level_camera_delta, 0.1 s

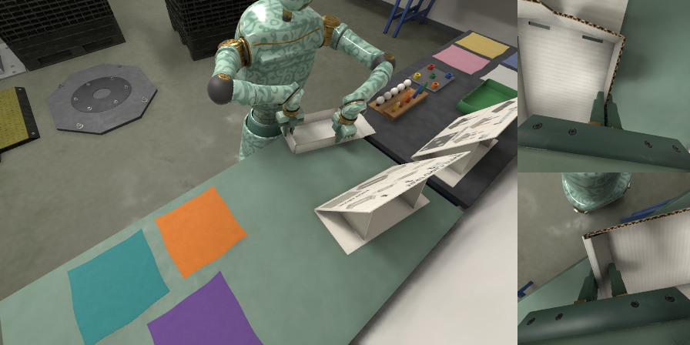R 138 776 757, 3 100 1, 95 -3 30, 20. L 355 780 719, -2 100 5, 30 5 -95, 2. Base. Camera 818, 0 82 57, 100 0 0

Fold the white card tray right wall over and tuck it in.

R496503498499500504490 L501508500500500500498 B500500500
